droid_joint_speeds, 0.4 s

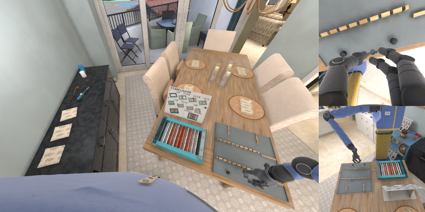R joints 75 77 -121 116 -48 -22 -129, 443 -528 79, 1 0 -100, -34 -94 0, 15, tips 0 -23 176, 15 26 178, -15 2 175. Torso joints 929. Base. Camera 127 16 976, 61 24 -76, 35 -94 -1

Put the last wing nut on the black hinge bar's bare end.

[0.11, -0.24, 0.03, 0.31, -0.29, -0.15, 1.08, 1.00, 0.000, 0.000, 0.000, 0.000, -0.001, -0.003, 0.000, 0.000, 0.000, -0.002, 0.000, 0.000, 0.000]
